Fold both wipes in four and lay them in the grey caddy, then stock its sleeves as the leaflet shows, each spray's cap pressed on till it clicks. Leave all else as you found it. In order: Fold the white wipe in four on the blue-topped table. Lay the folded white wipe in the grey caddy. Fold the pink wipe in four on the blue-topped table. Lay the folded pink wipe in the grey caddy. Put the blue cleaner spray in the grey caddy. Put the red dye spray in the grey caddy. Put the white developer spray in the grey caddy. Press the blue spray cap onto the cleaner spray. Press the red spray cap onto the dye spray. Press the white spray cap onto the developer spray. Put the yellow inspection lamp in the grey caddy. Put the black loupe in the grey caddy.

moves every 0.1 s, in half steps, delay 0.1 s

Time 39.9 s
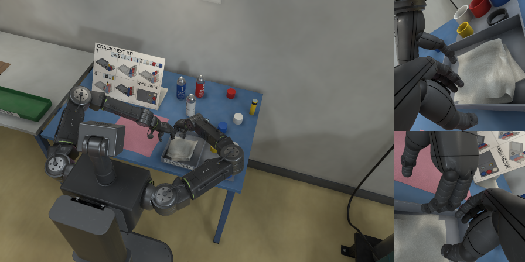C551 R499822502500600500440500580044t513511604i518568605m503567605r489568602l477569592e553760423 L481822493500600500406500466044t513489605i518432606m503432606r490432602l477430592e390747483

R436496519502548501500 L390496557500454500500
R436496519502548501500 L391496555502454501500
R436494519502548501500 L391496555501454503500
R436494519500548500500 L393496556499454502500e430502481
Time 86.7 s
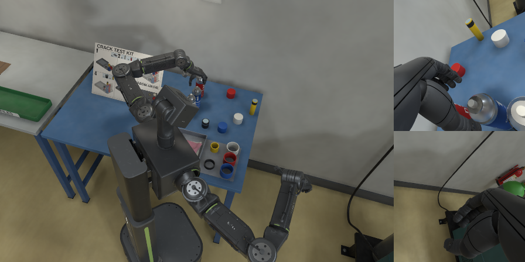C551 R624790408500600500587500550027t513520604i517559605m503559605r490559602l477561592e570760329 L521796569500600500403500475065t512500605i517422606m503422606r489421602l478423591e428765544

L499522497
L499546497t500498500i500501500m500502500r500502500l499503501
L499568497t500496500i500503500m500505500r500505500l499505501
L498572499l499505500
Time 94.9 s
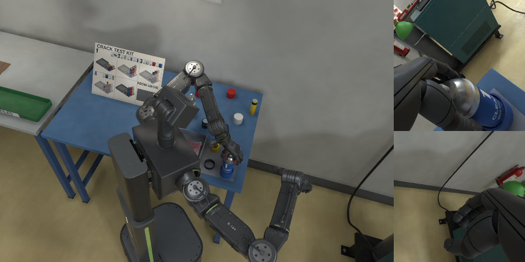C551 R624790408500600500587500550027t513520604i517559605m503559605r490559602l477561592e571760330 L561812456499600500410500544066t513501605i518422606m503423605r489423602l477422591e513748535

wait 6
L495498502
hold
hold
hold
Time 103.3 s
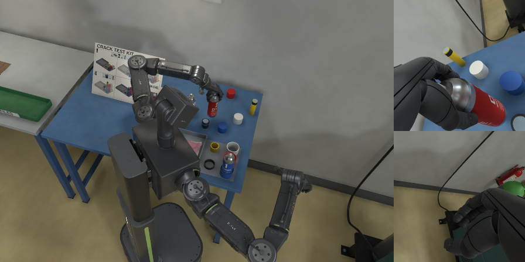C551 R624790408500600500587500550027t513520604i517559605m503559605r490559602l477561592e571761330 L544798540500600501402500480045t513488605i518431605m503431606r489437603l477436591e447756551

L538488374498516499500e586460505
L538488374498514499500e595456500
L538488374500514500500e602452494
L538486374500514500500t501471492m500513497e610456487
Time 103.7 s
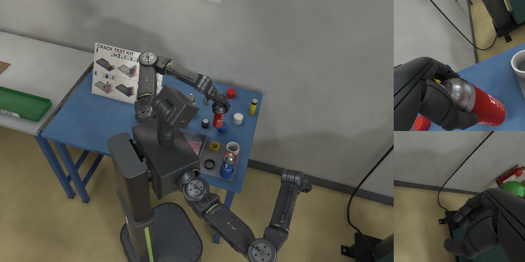C551 R624790408500600500587500550027t513520604i517559605m503559605r490559602l477561592e571761330 L551796518500600501401500489045t513488605i518431605m503431606r489437603l477436591e461750552

L538486374500516500500e613458480
L538488374498516499500e615460470
L538488374498516499500r501505499e618464460
L537492376498514499500e617470453
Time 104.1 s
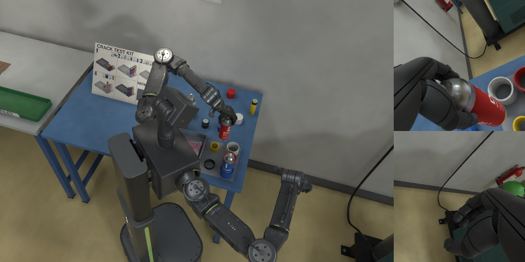C551 R624790408500600500587500550027t513520604i517559605m503559605r490559602l477561592e571761330 L558794496500600501400500498044t513488605i518431605m503431606r489437603l477436591e481742549

L537498383498514499500e610476447
L527522409498514499500t500470492m501512497r500502499e588496457
L516542441498514499500
L505540474
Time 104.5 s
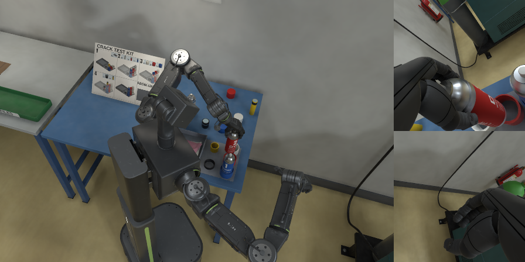C551 R624790408500600500587500550027t513520604i517559605m503559605r490559602l477561592e571761330 L564795476500600501400500506045t513489605i518431605m503432606r490439602l477436591e500737540

hold
hold
hold
L497498501
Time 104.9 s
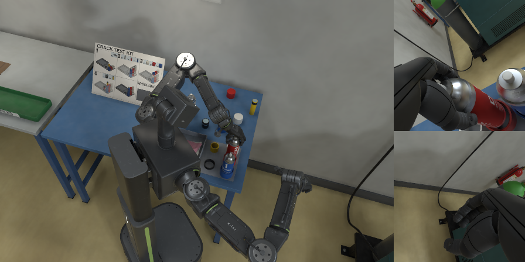C551 R624790408500600500587500550027t513520604i517559605m503559605r490559602l477561592e571761330 L565800472500600500401500510045t513489604i518432605m503431606r489438602l477436591e504740539

hold
hold
L497498503
L496498505
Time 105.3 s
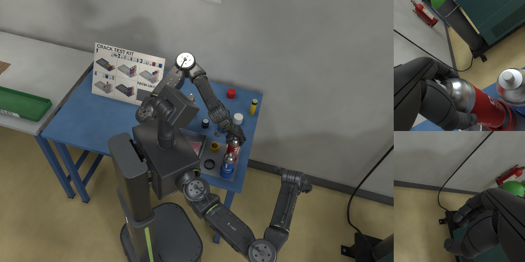C551 R624790408500600500587500550027t513520604i517559605m503559605r490559602l477561592e571761329 L565800472500600500401500510045t513489604i518432605m503431606r489438602l477436591e504740539

hold
hold
hold
L497514501
L497530501
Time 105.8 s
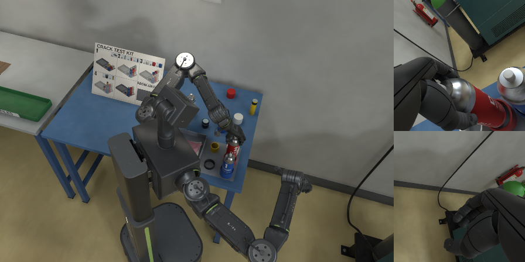C551 R624790408500600500587500550027t513520604i517559605m503559605r490559602l477561592e571761329 L565800473500600500401500510045t513489604i518432605m503431606r489438602l477436591e503740539

L497544501
L498546499
L498546499
L496542500e512524499
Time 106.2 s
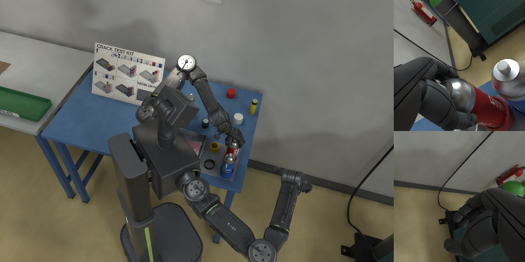C551 R624790408500600500587500550027t513520604i517559605m503559605r490559602l477561592e571761330 L565806473500600500401500510045t513489604i518432605m503431606r489438602l477436591e505744540

L496528500
hold
hold
hold
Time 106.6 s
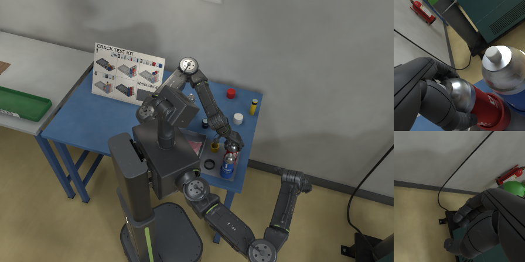C551 R624790408500600500587500550027t513520604i517559605m503559605r490559602l477561592e571761329 L565812473500600500401500510045t513489604i518432605m503432605r489438602l477436591e506748540

hold
L499502502t501484498i499509499m501506499r500501500
Lt500499500i500500501m500501500r500500501
Lt500501500i500499500m500499500r500499500l500499500
Lt500501500i500498500m500498500r500498500l500498500
L497500501t500501500i500498500m500498500r500497499l500497500
Lt500502500i500497500m500497500r500497500l500496500
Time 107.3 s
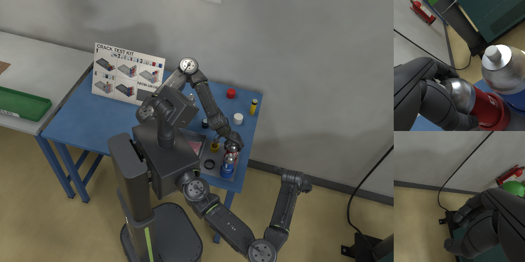C551 R624790408500600500587500550027t513520604i517559605m503559605r490559602l477561592e571761330 L565813473500600500401500510050t513492605i518429606m503430605r489437602l477435591e507748540

Lt500509500i500492500m500492500r500488500l500488499
Lr500487500l500488499
Lt500505500i500497500m500496500l500492499
hold
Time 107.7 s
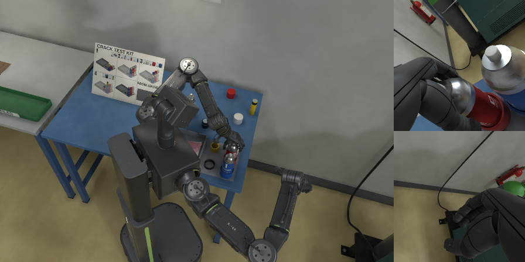C551 R624790408500600500587500550027t513520604i517559605m503559605r490559602l477561592e571761330 L565812473500600500401500510065t513499605i518422606m503422606r489425602l477422591e506748540

Lt500499500
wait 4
L496498498
hold
hold
hold
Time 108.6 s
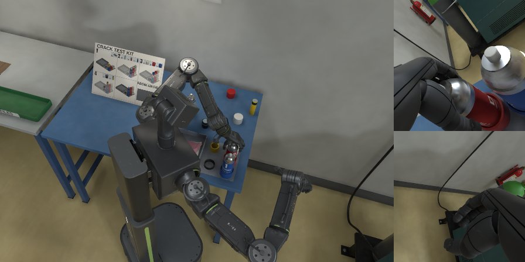C551 R624790408500600500587500550027t513520604i517559605m503559605r490559602l477561592e571761330 L565812473500600500401500510064t513499605i518423606m503422606r489423602l477421590e507748540

L497468501
L497436501i500499500r500499500l500499500
L497406501
L494400504e472442494
L478416528500498500500e449456510
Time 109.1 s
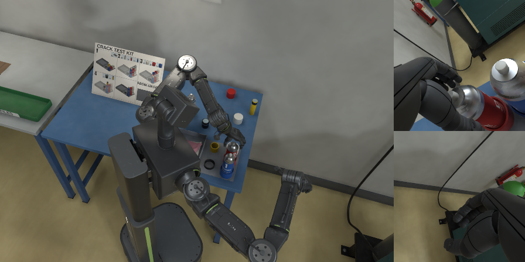C551 R624790408500600500587500550027t513520604i517559605m503559605r490559602l477561592e571761330 L565804473500600500401500510064t513499605i518422606m503422606r489422602l477421590e505743540

L461440557500496500500e420476529
L443470586500494500500e394504548
L431490602500494500500e377526551
L425502609500494500500e366538546
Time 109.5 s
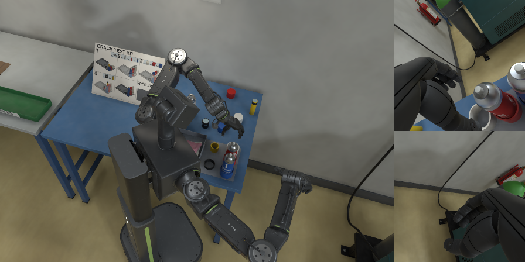C551 R624790408500600500587500550027t513520604i517559605m503559605r490559602l477561592e571761330 L560792480500600500400500508064t513499605i518422606m503422606r489422602l477422590e492738544

L425506611502494501500e356546539
L425506611502494501500e353554527
L424508612501492503500e355558512
L424508612501492503500
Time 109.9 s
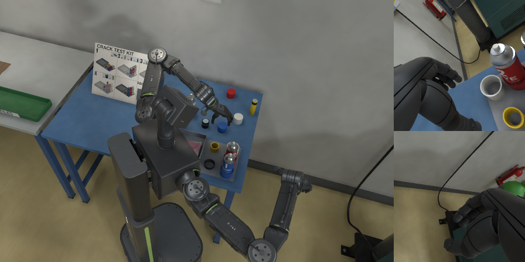C551 R624790408500600500587500550027t513520604i517559605m503559605r490559602l477561592e571761330 L548792499501600500400501505064t513499605i518422606m503422606r489422602l477422590e468745551

L424508612501492503500
L425506611502494501500
L425506611502494501500
L426506613502492501500
